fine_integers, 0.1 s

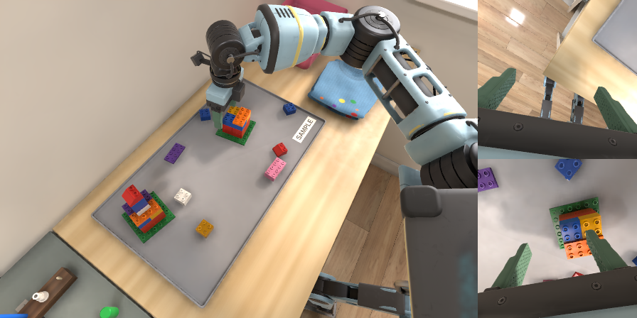R 538 -417 892, 0 0 -100, -18 -98 0, 77. L 415 133 1024, 0 0 -100, 0 -100 0, 110. Base. Camera 415 27 1431, 9 -50 -86, -97 -24 4
53796,-41700,89190,31242,-2856,49,7672,41524,13309,102400,-31409,-2,10,11000,0,0,0

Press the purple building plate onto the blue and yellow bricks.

57560,-38533,88686,31252,-2951,49,7672,41555,13332,102441,-31417,-4,7,11000,-3,-7,-1
